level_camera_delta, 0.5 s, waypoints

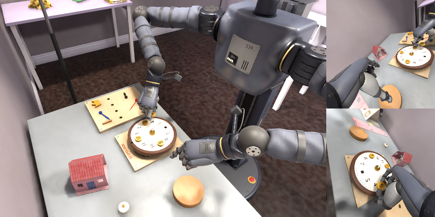R -40 667 675, 0 100 0, -31 0 -95, 12, tips 18 28 107, 18 65 108, 7 45 63, -10 42 56, -22 42 51. L 92 570 391, -15 96 23, 99 16 -4, 65, tips 15 7 124, 15 -102 125, 6 -44 74, -10 -40 66, -22 -39 59. Base. Camera 726, 1 68 74, 100 -1 0

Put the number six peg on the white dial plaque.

R559509455499501500488t500506497i500492497m500500500r500500500l500500500 L500500500500500500501t500500500i500500500m500500500r500500500l500500500 B500500500
